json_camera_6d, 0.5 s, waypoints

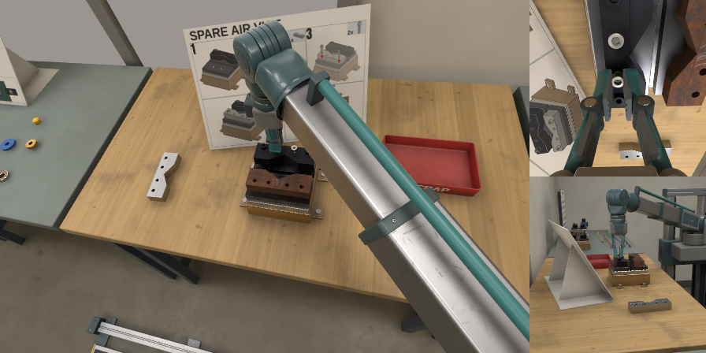R 25 -74 645, 12 52 85, -22 85 -48, 10. Base. Camera 638, -12 -52 -84
{"arm": {"position": [0.025, -0.074, 0.645], "rotation": [0.967, 0.130, -0.220, -0.224, 0.846, -0.485], "gripper": 0.010}, "base": [0.000, 0.000, 0.000]}

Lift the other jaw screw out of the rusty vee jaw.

{"arm": {"position": [0.025, -0.073, 0.647], "rotation": [0.966, 0.127, -0.224, -0.225, 0.842, -0.490], "gripper": 0.021}, "base": [0.000, 0.000, 0.000]}
